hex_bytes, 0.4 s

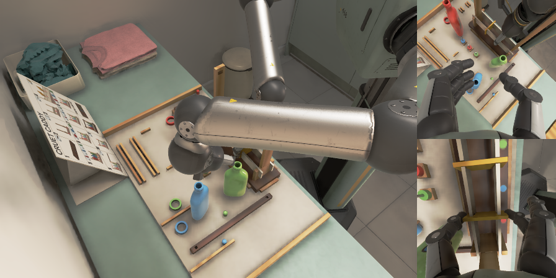R 128 858 602, -9 99 14, 82 0 57, 70, tips 0 -46 145, 23 79 145, 0 41 146, -23 79 145. L -2 639 421, 15 84 52, 97 -2 -24, 46, tips 0 33 144, 23 -31 146, 0 -31 146, -23 -32 146. Base. Camera 949, -1 80 60, 100 1 0

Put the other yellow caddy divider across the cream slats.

8047F884F8087757FB8FD800800800800800800800800800800800800800800800800800800A04800800800800800800800800800800800800800800800
